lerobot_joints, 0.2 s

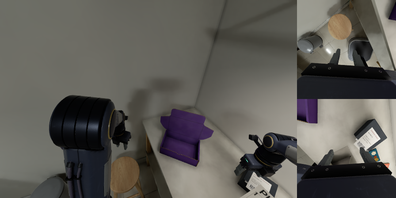R joints 17 17 7 104 -25 59 -14, 421 -328 189, 0 0 -100, 27 -96 0, 85. L joints -51 28 -75 118 10 47 -28, 362 298 168, -1 1 -100, 0 -100 -1, 40. Torso joints 529. Base. Camera 56 28 761, 78 27 -57, 33 -95 0
{"right_j1.pos": 17.3, "right_j2.pos": 16.6, "right_j3.pos": 6.8, "right_j4.pos": 103.5, "right_j5.pos": -25.4, "right_j6.pos": 58.6, "right_j7.pos": -13.5, "right_grip.pos": 77, "left_j1.pos": -51.0, "left_j2.pos": 28.0, "left_j3.pos": -75.5, "left_j4.pos": 118.1, "left_j5.pos": 10.4, "left_j6.pos": 47.2, "left_j7.pos": -27.7, "left_grip.pos": 36, "t1.pos": 529.4, "forward.pos": 0.0, "left.pos": 0.0, "turn_left.pos": 0.0}

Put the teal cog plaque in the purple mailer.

{"right_j1.pos": 24.1, "right_j2.pos": 17.8, "right_j3.pos": 5.5, "right_j4.pos": 100.4, "right_j5.pos": -24.3, "right_j6.pos": 57.7, "right_j7.pos": -27.9, "right_grip.pos": 77, "left_j1.pos": -51.0, "left_j2.pos": 28.0, "left_j3.pos": -75.5, "left_j4.pos": 118.0, "left_j5.pos": 10.3, "left_j6.pos": 47.2, "left_j7.pos": -27.6, "left_grip.pos": 36, "t1.pos": 529.4, "forward.pos": 0.0, "left.pos": -0.1, "turn_left.pos": 0.0}
